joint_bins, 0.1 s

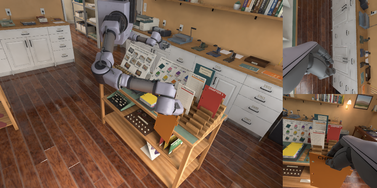R joints 4 65 81 117 -77 -41, 419 -480 307, -18 49 -85, 81 56 15, 0, tips 15 41 124, 21 53 126, 5 53 125, -12 43 56, -28 40 51. L joints -28 47 129 -12 -78 -153, 403 514 354, 94 30 -19, 33 -57 75, 13, tips 15 -33 125, 22 -61 126, 5 -61 125, -11 -40 66, -27 -37 59. Torso joints 628. Base. Camera 327 -1190 867, -8 82 -56, 99 15 8

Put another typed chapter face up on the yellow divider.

127 129 128 129 128 128 0 128 128 128 128 128 128 128 128 128 128 128 128 128 128 128 127 128 128 128 128 128 36 128 128 128 128 128 128 128 128 128 128 128 128 128 128 128 128 119 124 117
